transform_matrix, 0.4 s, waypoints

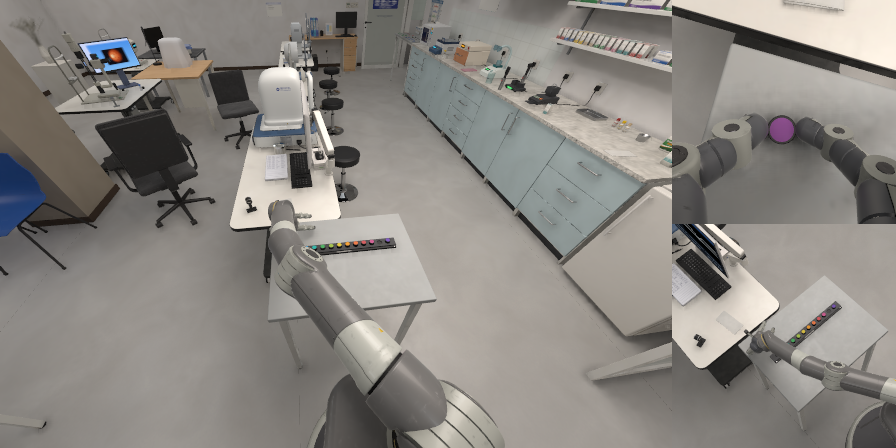R 811 466 29, 48 17 -86, 41 -91 5, 22, tips 0 -25 176, 30 125 157, 0 20 178, -30 125 156. Camera 21 163 898, 70 5 -72, 8 -100 0
matrix: 0.778 0.408 0.477 0.811 0.374 -0.912 0.169 0.466 0.504 0.047 -0.862 0.029; gripper: 0.022; thumb: 0.000 -0.025 0.176; index: 0.030 0.125 0.157; middle: 0.000 0.020 0.178; ring: -0.030 0.125 0.156

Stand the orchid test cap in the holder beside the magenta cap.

matrix: 0.785 0.392 0.480 0.810 0.361 -0.919 0.161 0.449 0.504 0.047 -0.863 0.066; gripper: 0.005; thumb: 0.000 -0.022 0.175; index: 0.030 0.118 0.163; middle: 0.000 0.012 0.176; ring: -0.030 0.118 0.162
